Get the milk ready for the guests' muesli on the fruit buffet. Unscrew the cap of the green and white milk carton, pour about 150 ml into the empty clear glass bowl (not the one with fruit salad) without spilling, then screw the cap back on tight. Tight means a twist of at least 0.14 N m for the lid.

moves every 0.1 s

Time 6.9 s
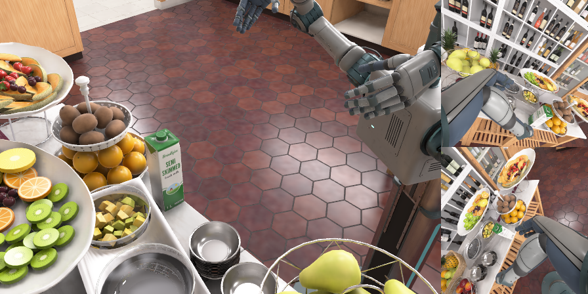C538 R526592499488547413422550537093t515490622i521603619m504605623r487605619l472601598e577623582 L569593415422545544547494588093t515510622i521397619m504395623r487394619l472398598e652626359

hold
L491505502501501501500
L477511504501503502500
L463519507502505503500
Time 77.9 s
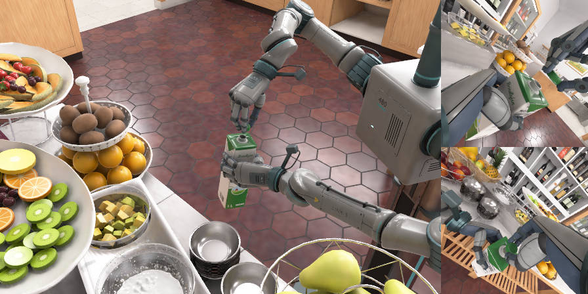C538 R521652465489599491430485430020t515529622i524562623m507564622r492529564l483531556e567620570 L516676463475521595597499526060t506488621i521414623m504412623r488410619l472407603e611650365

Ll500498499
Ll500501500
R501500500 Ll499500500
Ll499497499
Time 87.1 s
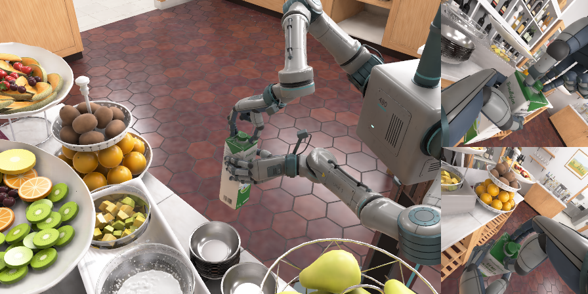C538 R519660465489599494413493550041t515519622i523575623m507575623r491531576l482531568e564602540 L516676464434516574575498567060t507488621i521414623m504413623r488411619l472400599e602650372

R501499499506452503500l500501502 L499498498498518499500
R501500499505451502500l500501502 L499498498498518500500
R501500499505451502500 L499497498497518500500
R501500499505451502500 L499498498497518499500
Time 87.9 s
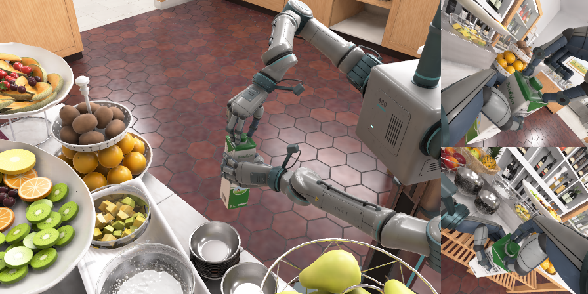C538 R519660464487599495427487433040t515520622i523575623m507575623r491531578l482532570e565619568 L516676463474521594596499527060t507488622i521414623m504413623r488411619l472400599e611650365

L501497500499500501500t506463490m502515497
hold
hold
L500499500500500500500
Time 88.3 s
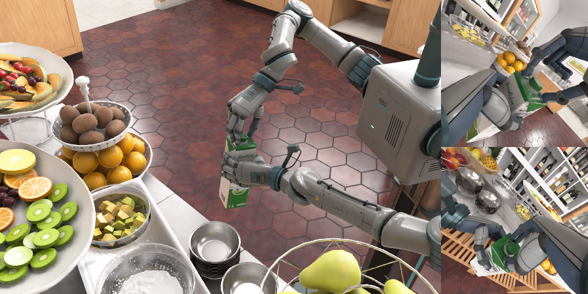C538 R519660464488599494427487433040t515520622i523575623m507575623r491531578l482532570e565619568 L516676463474522594596499527060t505488621i521414623m505413623r488411619l472400599e611649365

hold
hold
hold
hold
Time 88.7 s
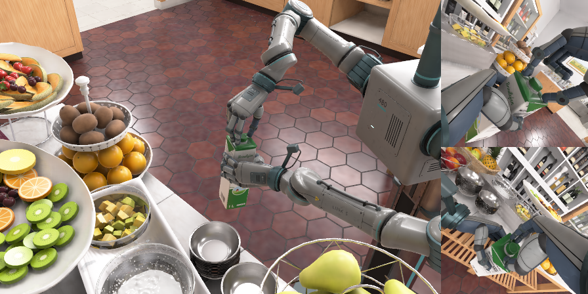C538 R519660464488599494426487434040t515520622i523575623m507575623r491531578l482532570e565619568 L516676463474521594596499527060t505488621i521414623m505413623r488411619l472400599e611649365

hold
hold
hold
Lt509463490m500514498r500505501
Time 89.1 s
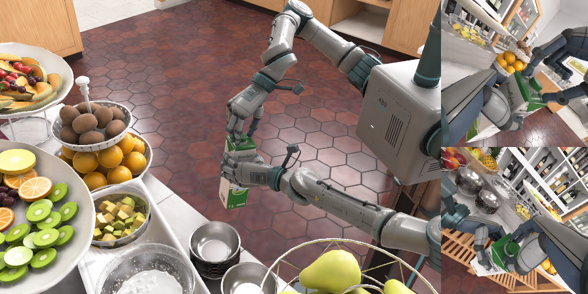C538 R519660464488599494426487434040t515520622i523575623m507575623r491531578l482532570e565619568 L516676463474521594596499527060t505488621i521414623m505413623r488411619l472400599e611649365

Rt500506500i500494500m500493500
Rt500512500i500488500m500488500
Rt500512500m500492500 Lr500503500
R501500500499501500500t501510497i500494499m499494498r500499498l501500499
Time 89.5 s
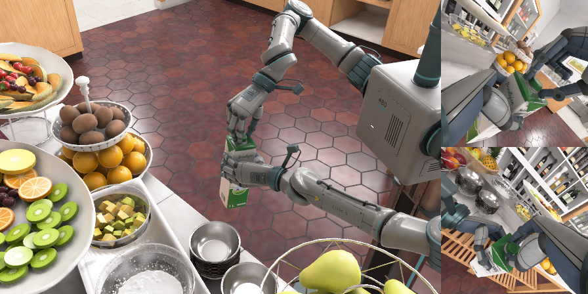C538 R519660464488599494426487434023t515529622i523565623m507567624r491531578l482532570e565619568 L516676463474521594596499527060t506488621i521414623m505413623r487411620l472400599e611649365

Rt503521491i499490497m499489495r500499496l501499497 L501498499500499500500
R501500501500501500500t504528486i498486495m499484492l502499496
R501499501500502500500t502521491i498490496m500488494r500499496l502499496
Rt502521491i498489497m499486494r500499496l502500496
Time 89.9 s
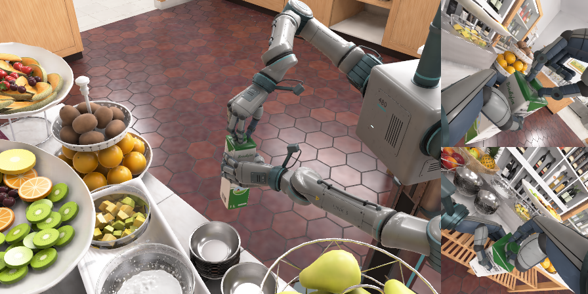C538 R519660464488599494425487435018t516532621i524564622m506566622r491530575l483531566e565619568 L516676463473521594596499528060t506488621i521414623m505413623r487411620l472400599e611649365

R501499500500505500500t502522490i498489497r500499496l501499496 L501499500500498501500
R500499501498522498500t502523490m499485494r500499496l501499496e497490489 L502499500501492501500
R500499501495541497500r500499496l501499496 L503499501502485501500
R501499501494551498500t502522490r500499496 L504499501502482501500e493503505
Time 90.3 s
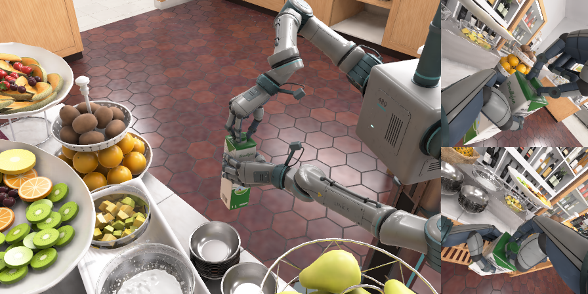C538 R519660465489599494408487463018t515532621i523564622m505566622r492529570l484530561e564615563 L516676463462520590592499539060t506488621i521414623m504413623r487411620l472400599e610649366

R501499501494553498500t502524489i498487496r500499496l500500498 L504499501502481501500
R500498501494552497500t502527487i498485496m500483493r500499496 L503499500502481501500
R500498502495552497500t503530485i498484495m500481492r500500496l500501499 L502499501502481501500
R500499503495553497500t503532483i498483494m500480491l500501499 L502500502502481501500
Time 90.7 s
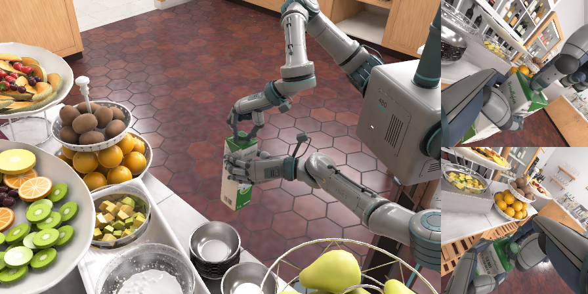C538 R519660465489599494409492540018t514532621i523563622m506566623r492528567l483530558e564603543 L517676464438517577578499563060t506488621i521414623m505413623r487411620l472400599e603650370

R501499502495549498500t505529486i498486495m499481491r500500497l500501499e498492457 L502499501503482501500
R502499501497531499500t507521491i498493497m498485493r500500496l500501498 L501499500502488501500e486504513
R502499501t512519492i498496499m498485494l501500499 Lt510464491i499514500r500504500
R502498502500502500500t514517494i499498500m499486495
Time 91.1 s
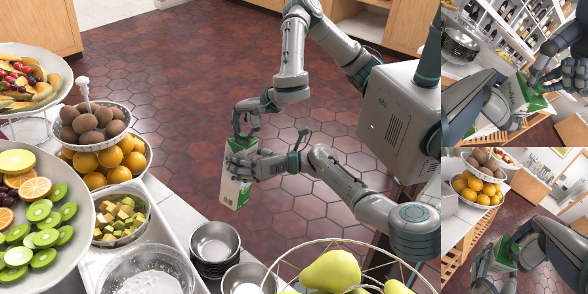C538 R519660465488599494436497577018t507532620i523561621m507567623r492528563l483531555e563601531 L517676464426515566566499575059t504488621i522415623m505413623r488410619l472400599e597651375

Rt514520492i499495499m499485494l501500501
Rt513521492i498492498
Rt513522491i498491497
R501499501500503499500t513525489i498489496m499483492r500501499 L500500499501498500500t511464491r500505500
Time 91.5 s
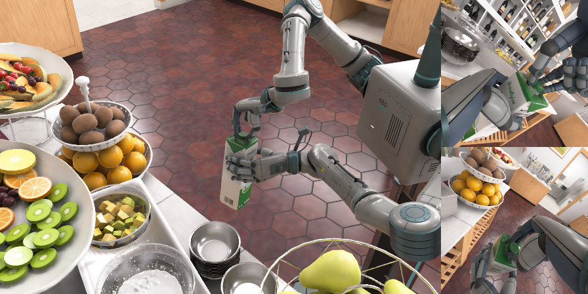C538 R519660465487599494437497577018t510531620i524562622m507567623r492528563l483531555e563601531 L517676464426514566566499575060t505488621i522415623m505413623r488410619l472400599e598651375

R501499501499510499500 L500499499501495500500
R502499501498512499500t514528487i497488496m498482492 L500499499501495500500
Rt514530485i497488496 L500499499
Rt515531484i497487496m498481491
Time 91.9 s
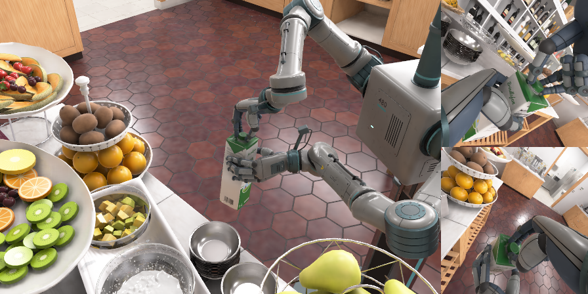C538 R519660465488599494447499585018t510531620i524562622m506566622r492529563l483531556e563601529 L517676464423514563563498577060t505489621i522415623m505413623r488411619l472400599e596652377

Rl500500501
hold
Rt514529485
R501499501500501500500t507527487i497489496m499482492
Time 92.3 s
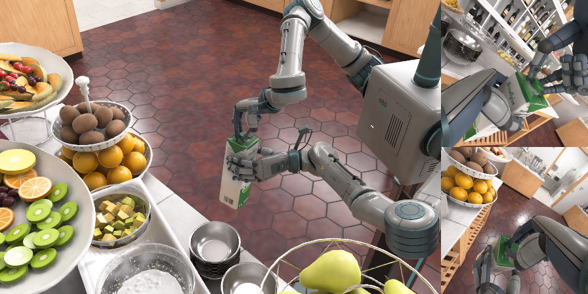C538 R519660465487599494447499585010t524537619i523559621m506565622r492529563l483531556e563601529 L517676464423514563563499578060t505489621i522415623m505413623r488411619l472400599e596652377

R502499501500507499500t498521491i498491497m499481492 L499499498501496500500
R502499501499512499500t493509498i499492499m500492498 L499498500501495500500t511463490
R501500501499509499500t493501501i501494499m501501502 L501498501
R502500500t493496503i501496500m501504504 L500497501500499500500
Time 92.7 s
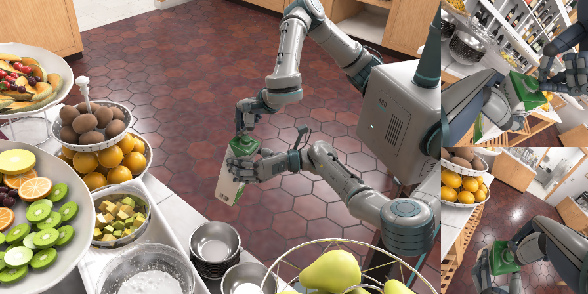C538 R519660466488599494458500591000t523549615i522558622m505551618r492529563l483531556e563601526 L517677463420513559559497581060t508489622i521414623m505413623r488412619l472400599e594652378

Rt493496503i500495499m501503503l501500501 Lt508463490m500514498
Rt493495503i500499500m500505503
Rt492484506i501505501m500509503r499501511l500500511
Rt491481506 L500497501
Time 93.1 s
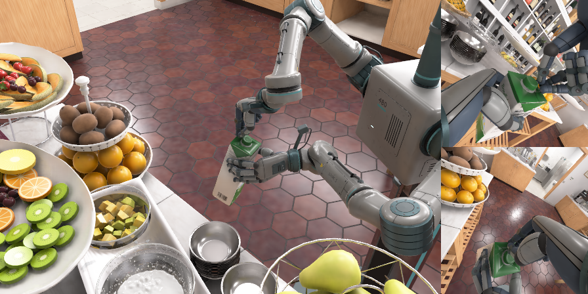C538 R519659466488599494459500591000t520546618i523559622m506557622r492529566l483531558e563601526 L517677463420513558559497581060t507488621i521414623m505413623r488412619l472400599e594652379

Rt491479506
Rt493481504r500501503l500501504
Rt494483503r500501503
Rt495484502r500501503l500501502
